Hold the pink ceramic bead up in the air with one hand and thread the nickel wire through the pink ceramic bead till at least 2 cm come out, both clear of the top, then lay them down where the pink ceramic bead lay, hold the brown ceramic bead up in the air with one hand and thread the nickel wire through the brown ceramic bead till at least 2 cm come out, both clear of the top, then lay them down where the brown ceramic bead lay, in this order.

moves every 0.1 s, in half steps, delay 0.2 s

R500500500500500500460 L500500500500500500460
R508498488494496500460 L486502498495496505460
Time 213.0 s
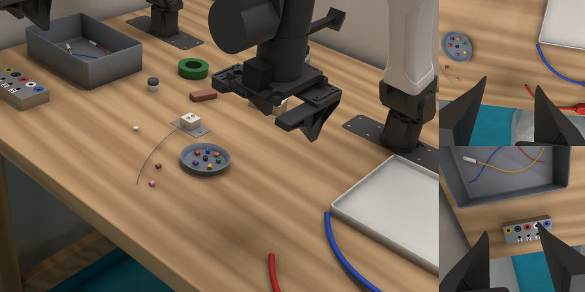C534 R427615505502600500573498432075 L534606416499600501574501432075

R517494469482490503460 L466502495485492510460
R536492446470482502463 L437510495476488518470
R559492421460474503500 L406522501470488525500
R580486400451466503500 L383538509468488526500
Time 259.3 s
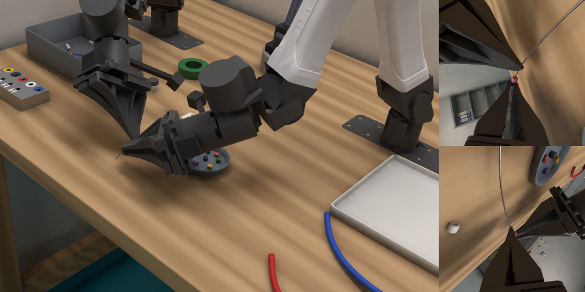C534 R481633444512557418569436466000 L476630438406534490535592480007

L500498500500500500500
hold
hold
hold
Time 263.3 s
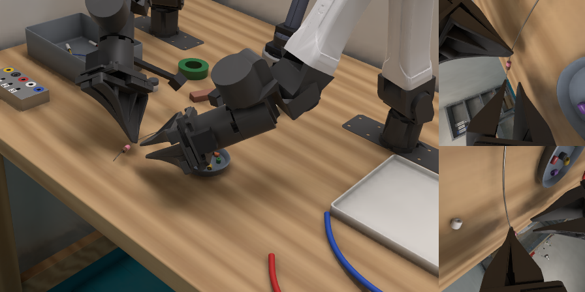C534 R481634444503565424575448459000 L485628434411545493545585471018

R482526512541500553500 L582494450480528445500
R483526510539498552500 L584512451484526439500
R486528506536498549500 L580510450485524442500
R489530501533496545500 L572506449486522446500
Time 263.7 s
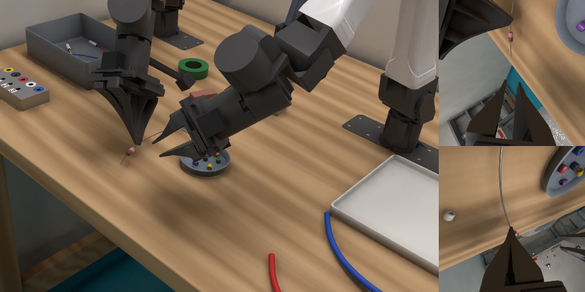C534 R482635443490575435583470453000 L491621423419558493555572457018

R490526499529498537500 L562510457490518454500
R490522499523498529500 L552512469492514462500
R487518501 L542514485
R487512503 L530516496500506479500
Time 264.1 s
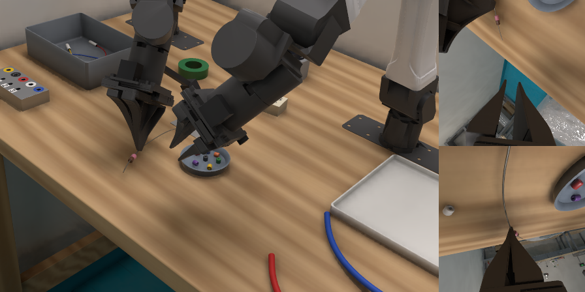C534 R483637442479580444588490453000 L498617414430571494563557447018

R489506501504502509500 L518512503501504488500
R494502500501502504500 L509506505502502494500
L503504503
R496502499
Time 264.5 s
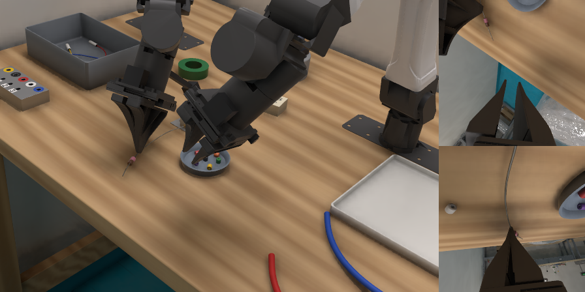C534 R483638442475581447588496452000 L501618414435576496565552444018

hold
hold
hold
hold
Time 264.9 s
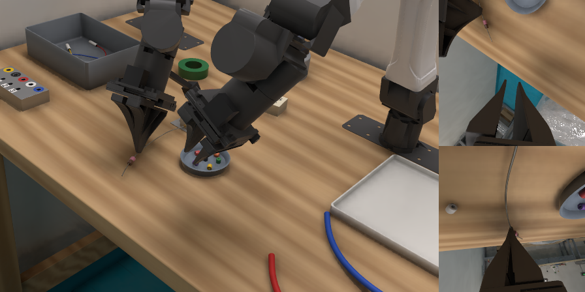C534 R483638442475581447588496452000 L501618414435576496565552444018

hold
hold
hold
hold
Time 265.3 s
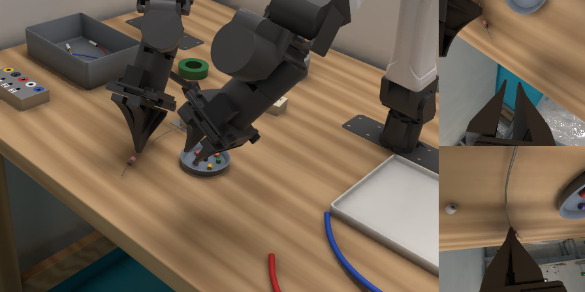C534 R483638442475581447588496452000 L501618415435576496565552444018

hold
hold
hold
hold
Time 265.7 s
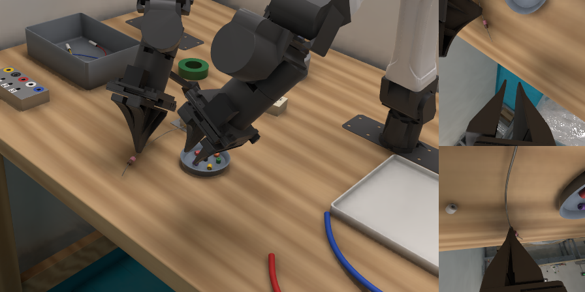C534 R483638442475581447588496452000 L501618415435576496565552444018

hold
hold
hold
hold
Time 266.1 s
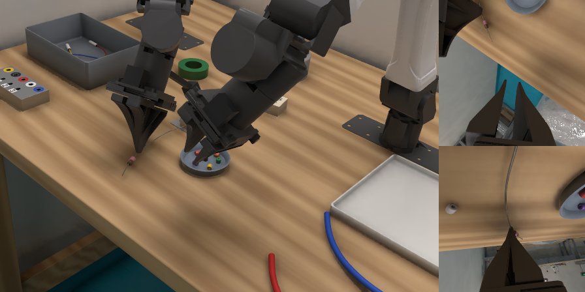C534 R483638442475581447588496452000 L501618414435576496565552444018

hold
hold
hold
hold
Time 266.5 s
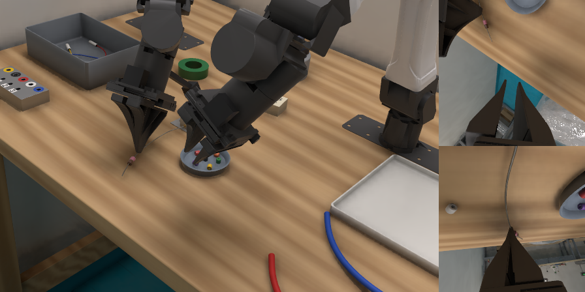C534 R483638442475581447588496452000 L501618414435576496565552444018

hold
R506506493498490501500
R517512490498478501500
R528524489498464501500
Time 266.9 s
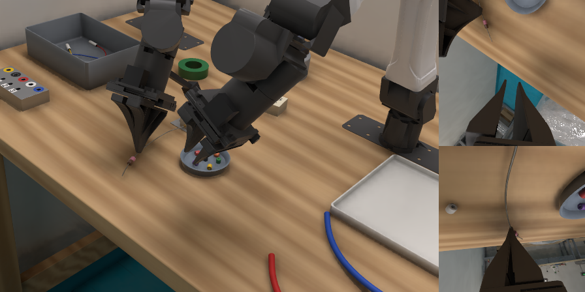C534 R483638442475581447588496452000 L501618414435576496565552444018

R537534485499454502500
R547524474495448503500
R554510463493444502500
R558508462493444502500
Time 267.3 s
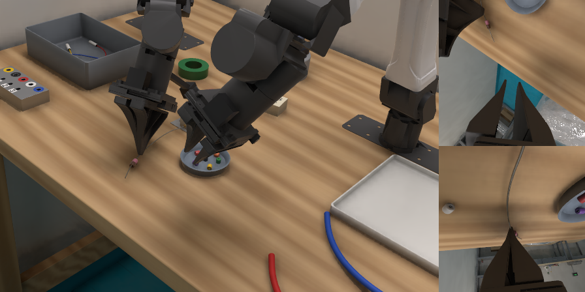C534 R485639442480580444592497462000 L501618414435576496565552444018

R556510464494446500500
R548508468494454498500
R541506472494462498500
R534504474
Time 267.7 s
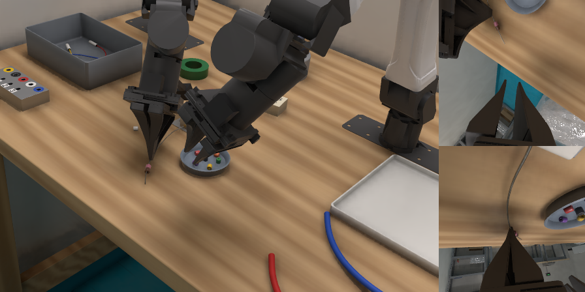C534 R490639439491579440598498482000 L501618414435576496565552444018

hold
hold
R525504478
hold
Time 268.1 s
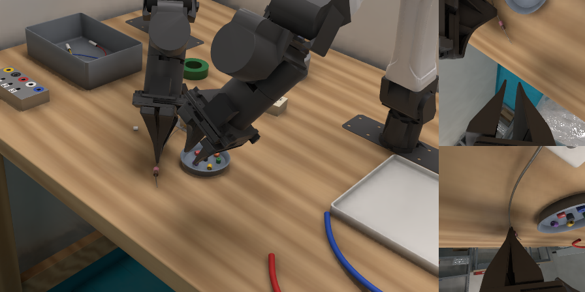C534 R492639438496579439600498492000 L501618414435576496565552444018

hold
hold
hold
hold
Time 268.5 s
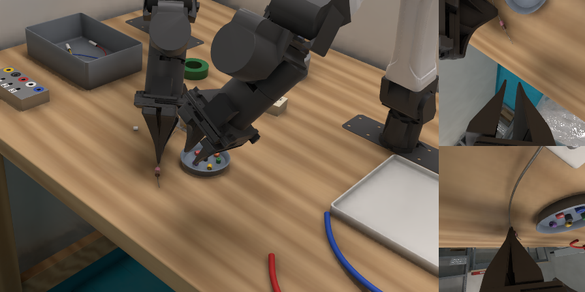C534 R492639438497579439600498493000 L501618414435576496565552444018

hold
hold
hold
hold
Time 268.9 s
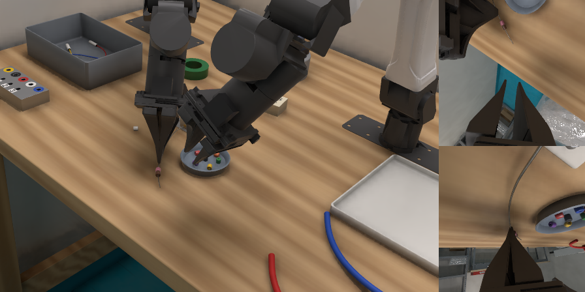C534 R492639438497579439600498493000 L501618414435576496565552444018

hold
hold
hold
hold
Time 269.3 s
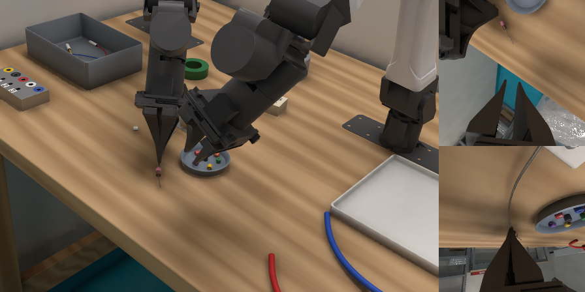C534 R492639438497579439600498493000 L501618414435576496565552444018

hold
hold
hold
hold
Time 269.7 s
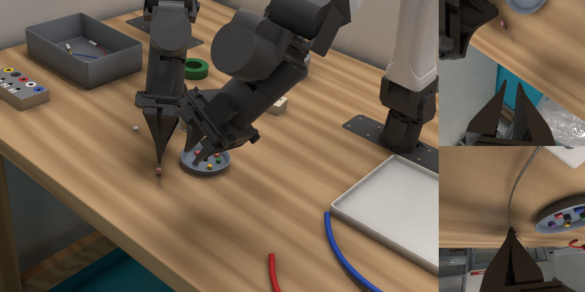C534 R492639438497579439600498493000 L501618414435576496565552444018

hold
hold
hold
R507490490
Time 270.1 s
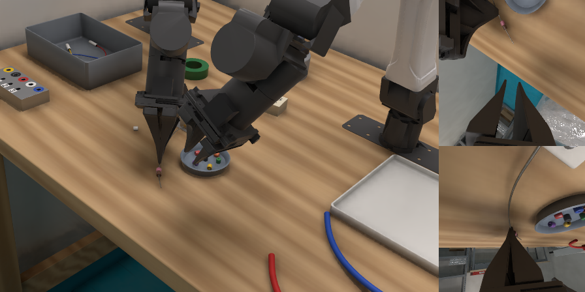C534 R492639438497579439600498493000 L501618414435576496565552444018

R495478496492496498500
R488476499
R484476500492496498516 L502502501
R488476499
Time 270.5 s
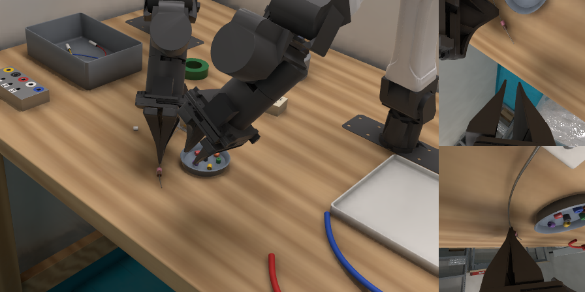C534 R492639438498579439600498493000 L501618414435576496565552444018

R490478499
R492478498494498498500
R494476500
R495464503496498499500
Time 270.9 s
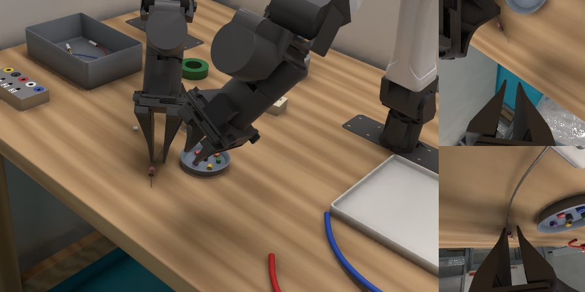C534 R490639438498579439600497494016 L501618415435576496565552444018

R494448507498498499500
R494430515
R490410528499496502500
R481398555500496500500
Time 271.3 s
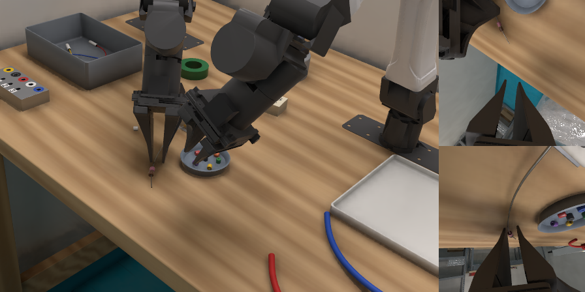C534 R490638439498579439600497494016 L501618415435576496565552444018

R470394579502496501500
R461390597
R455400608504498501500
R462424599
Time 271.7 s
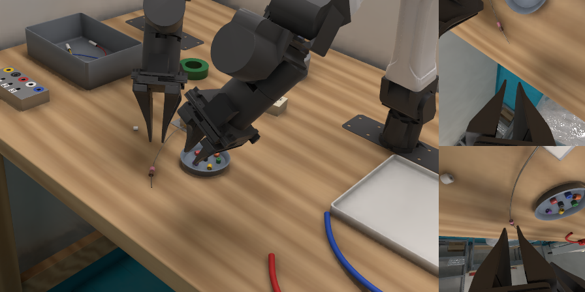C534 R488627444498578438600497494016 L501618415435576496565552444018

R472446579506496500500
R483472560
hold
hold
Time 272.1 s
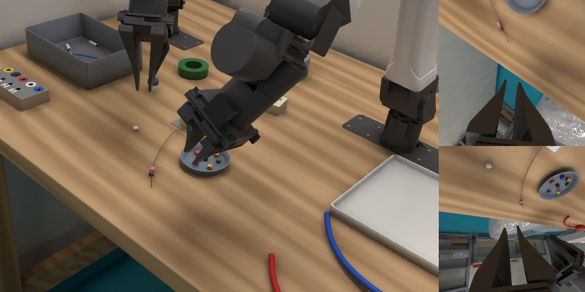C534 R482613454497577436600498493016 L501618415435576496565552444018

hold
hold
hold
hold
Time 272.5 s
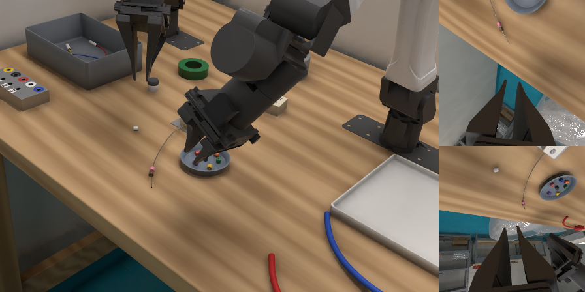C534 R481613457498578438600498493016 L501618415435576496565552444018

hold
hold
hold
hold
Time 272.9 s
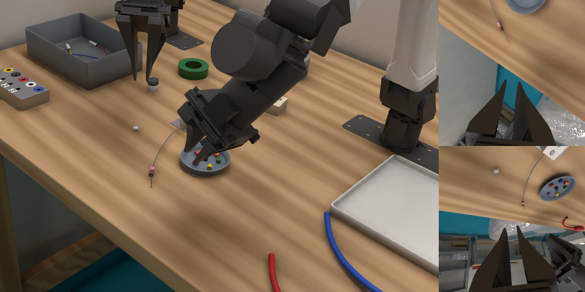C534 R481613457498578438600498494016 L501618415435576496565552444018

hold
hold
hold
hold
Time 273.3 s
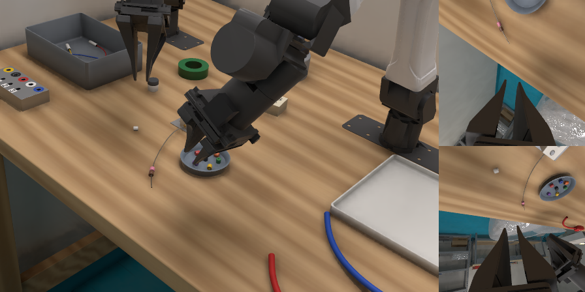C534 R481613457498578438600498494016 L501618415435576496565552444018

done
